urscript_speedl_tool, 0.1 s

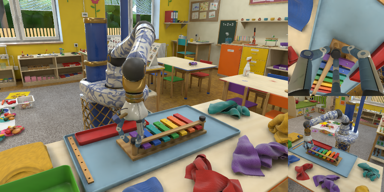R -31 385 611, 0 100 0, -44 0 90, 36, tips 0 -26 147, 22 13 146, -22 13 147. Base. Camera 466, 0 34 94, 100 -1 0

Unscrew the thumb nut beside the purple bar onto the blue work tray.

speedl(in_tool([0.000, 0.000, 0.000, 0.00, 0.00, 0.00]), a=5)
rq_move(194)
set_thumb([0.000, 0.021, 0.000])
set_index([-0.013, 0.000, -0.008])
set_middle([0.018, -0.012, -0.005])
set_base([0.000, 0.000, 0.00])
